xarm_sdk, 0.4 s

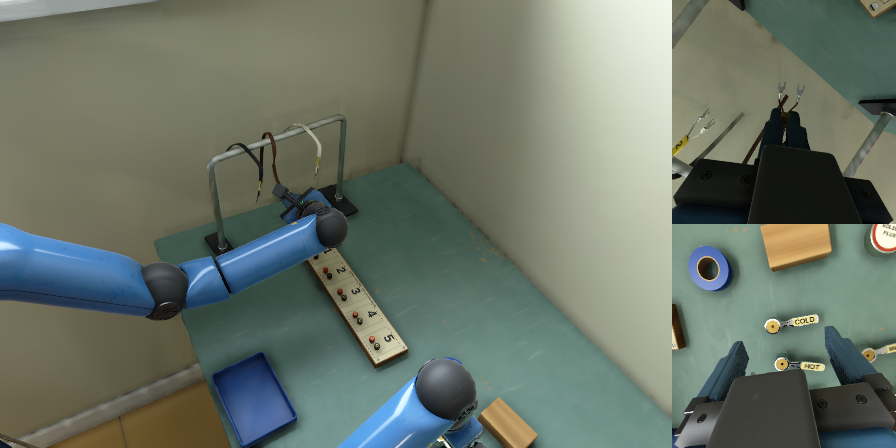R 597 -288 93, 29 -4 -96, -10 -100 1, 94. L 698 285 136, 23 87 -44, -90 2 -43, 9. Camera 210 -399 888, 49 52 -70, 76 -64 5
right.set_servo_cartesian([596.7, -288.1, 93.5, 179.4, -17.2, -5.5])
right.set_gripper_position(850)
left.set_servo_cartesian([698.0, 285.1, 135.6, -135.8, 51.8, -53.7])
left.set_gripper_position(81)

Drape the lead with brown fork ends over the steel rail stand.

left.set_servo_cartesian([698.4, 293.0, 125.9, -134.2, 52.6, -52.5])
left.set_gripper_position(0)
